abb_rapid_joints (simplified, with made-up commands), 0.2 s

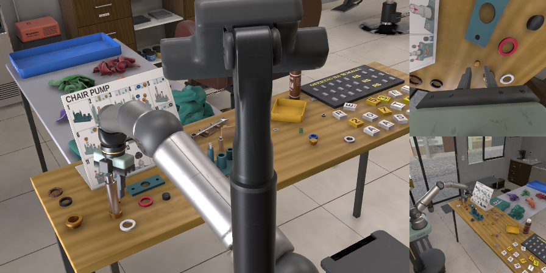R joints -16 55 -20 62 27 71 54, 685 104 41, -9 15 -99, -87 -50 0, 29. Torso joints 505. Base. Camera -426 400 861, 76 -41 -51, -50 -86 -6
MoveAbsJ [-16.2,55.0,-20.3,62.3,26.8,71.4,53.5], v10, fine, tool0;
g_MoveTo 29.0;
Set_torso [505.3];
Set_base [0.0,0.0,0.0];

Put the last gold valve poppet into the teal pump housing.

MoveAbsJ [-15.8,56.1,-19.6,62.7,27.2,70.0,52.5], v100, fine, tool0;
g_MoveTo 26.0;
